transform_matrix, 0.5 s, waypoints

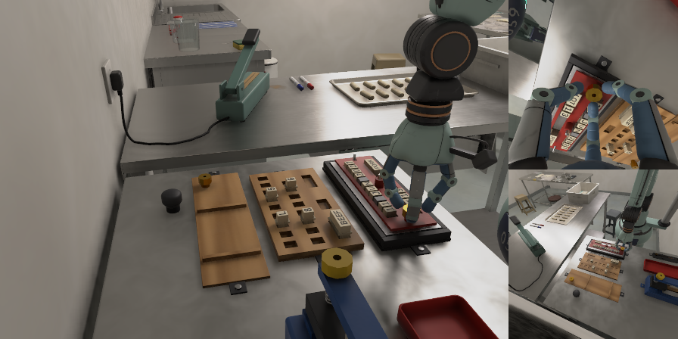R 273 -13 53, -1 0 -100, 100 8 -1, 33, tips 0 -25 146, 21 12 146, -21 12 147. Base. Camera 560 527 420, -6 -89 -46, -100 8 -3
matrix: -0.077 0.997 -0.006 0.273 0.997 0.077 0.003 -0.013 0.003 -0.006 -1.000 0.053; gripper: 0.033; thumb: 0.000 -0.025 0.146; index: 0.021 0.012 0.146; middle: -0.021 0.012 0.147
base: 0.000 0.000 0.000

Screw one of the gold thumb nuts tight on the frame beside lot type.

matrix: -0.953 0.304 -0.006 0.273 0.304 0.953 0.002 -0.013 0.006 0.000 -1.000 0.053; thumb: 0.000 -0.024 0.147
